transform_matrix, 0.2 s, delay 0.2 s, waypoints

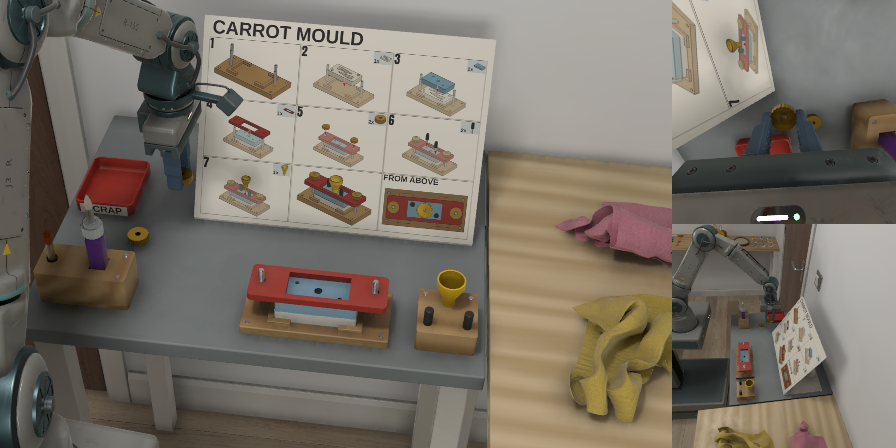R 558 -33 101, 1 -1 -100, -100 -1 -1, 27. Base. Camera -459 -434 982, 73 12 -67, 19 -98 3
matrix: 0.007 -1.000 0.012 0.558 -1.000 -0.007 -0.005 -0.033 0.005 -0.012 -1.000 0.101; gripper: 0.027
base: 0.000 0.000 0.000

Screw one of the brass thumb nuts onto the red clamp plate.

matrix: 0.135 -0.991 0.007 0.512 -0.991 -0.135 -0.005 -0.126 0.005 -0.006 -1.000 0.120; gripper: 0.000
base: 0.000 0.000 0.001
